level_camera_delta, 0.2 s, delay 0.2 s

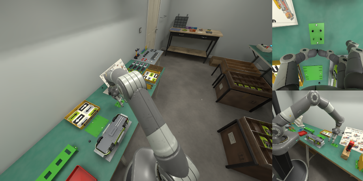R -195 706 577, 1 100 0, 85 -1 -53, 1, tips 0 -14 158, 30 99 175, 0 11 160, -30 95 175. Base. Camera 813, 0 71 70, 100 0 0

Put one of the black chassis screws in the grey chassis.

R545479396499494500499t500505497i500500500m500492496r500499500 B500500500
